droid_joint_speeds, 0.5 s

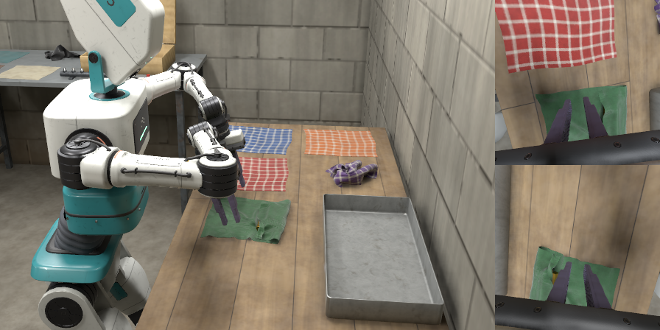R joints 89 11 -94 117 71 -93 21, 373 4 64, 29 -3 -96, -95 9 -29, 26. L joints 87 65 -93 137 69 -80 -21, 385 228 63, 29 -3 -96, 95 -9 29, 26. Torso joints 333. Base. Camera 432 -1441 876, -1 91 -41, 100 1 0

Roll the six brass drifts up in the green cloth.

[-0.12, 0.00, 0.09, -0.07, 0.36, 0.07, -0.07, 0.79, 0.05, -0.06, -0.06, -0.10, 0.44, -0.14, -0.09, 0.80, 0.002, 0.000, 0.000, 0.000]
